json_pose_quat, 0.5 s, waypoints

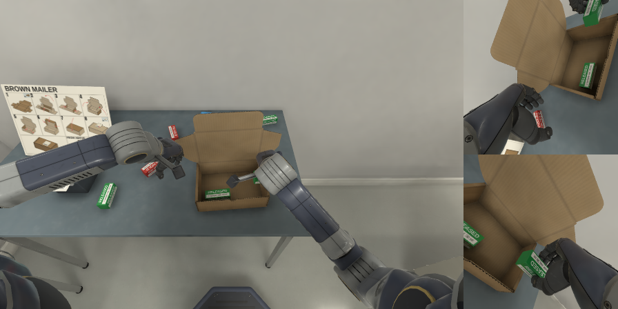R 479 -117 145, 9 -26 -96, 99 13 6, 28, tips 15 25 124, 21 68 125, 3 68 125, -12 67 122, -27 65 109. L 471 196 192, 1 29 -96, -88 45 12, 51, tips 15 -13 124, 21 -80 126, 4 -80 126, -13 -81 122, -27 -82 109. Base. Head 0 50. Camera 111 1 690, 64 0 -77, 0 -100 0
{"right": {"position": [0.479, -0.117, 0.145], "rotation": [0.123, 0.657, 0.741, -0.069], "gripper": 0.028, "thumb": [0.015, 0.025, 0.124], "index": [0.021, 0.068, 0.125], "middle": [0.003, 0.068, 0.125], "ring": [-0.012, 0.067, 0.122], "little": [-0.027, 0.065, 0.109]}, "left": {"position": [0.471, 0.196, 0.192], "rotation": [0.081, -0.509, 0.848, 0.121], "gripper": 0.051, "thumb": [0.015, -0.013, 0.124], "index": [0.021, -0.080, 0.126], "middle": [0.004, -0.080, 0.126], "ring": [-0.013, -0.081, 0.122], "little": [-0.027, -0.082, 0.109]}, "base": [0.000, 0.000, 0.000], "head": [0.001, 0.872]}

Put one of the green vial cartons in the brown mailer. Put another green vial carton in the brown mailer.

{"right": {"position": [0.481, -0.050, 0.075], "rotation": [0.128, 0.667, 0.725, -0.118], "gripper": 0.013, "thumb": [0.015, 0.041, 0.120], "index": [0.021, 0.059, 0.123], "middle": [0.004, 0.063, 0.124], "ring": [-0.012, 0.065, 0.121], "little": [-0.027, 0.064, 0.109]}, "left": {"position": [0.470, 0.318, 0.193], "rotation": [0.049, -0.322, 0.939, 0.110], "gripper": 0.052, "little": [-0.027, -0.083, 0.109]}}
